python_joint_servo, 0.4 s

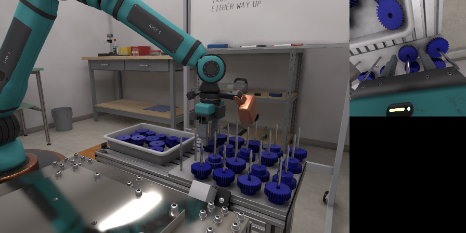R joints -7 29 96 0 55 26, 863 102 40, 0 0 -100, 33 94 0, 58. Camera 960 -615 300, -27 93 -25, 96 28 -1
arm.servo_j([-0.126, 0.508, 1.668, 0.002, 0.961, 0.462])
arm.gripper.move(0.058)

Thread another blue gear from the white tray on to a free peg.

arm.servo_j([-0.131, 0.398, 1.672, 0.002, 1.067, 0.467])
